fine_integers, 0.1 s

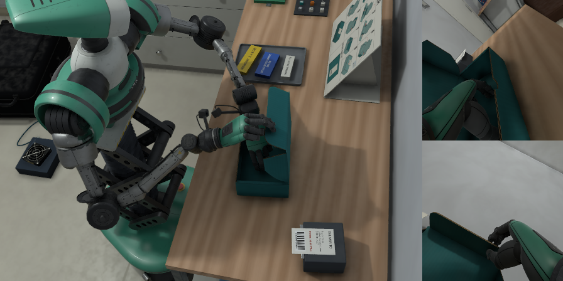R 554 -58 255, 88 29 -36, 37 5 93, 4, tips 15 39 123, 25 58 125, 6 58 125, -9 41 58, -22 41 52. L 498 3 17, 15 5 -99, -41 91 -2, 74, tips 14 -2 124, 24 -91 125, 6 -90 125, -10 -41 64, -21 -39 58. Base. Camera 744 -859 1290, -26 56 -79, 95 29 -11
55393,-5836,25468,13376,17176,12336,378,1481,3908,12319,2467,5788,12469,584,5783,12485,-907,4054,5773,-2183,4135,5238,49841,331,1731,-6225,29210,221,7359,1406,-199,12400,2354,-9087,12496,643,-9029,12514,-986,-4055,6447,-2097,-3909,5827,0,0,0

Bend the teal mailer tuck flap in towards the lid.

53215,-6192,27687,14257,18184,11361,2419,1486,2748,12406,2466,6734,12469,584,6806,12532,-1007,4004,6130,-2134,4026,5595,49806,690,527,-6251,29264,379,7039,1477,-495,12493,2308,-8923,12571,638,-8971,12517,-1004,-4054,6393,-2095,-3910,5795,-6,-8,-3
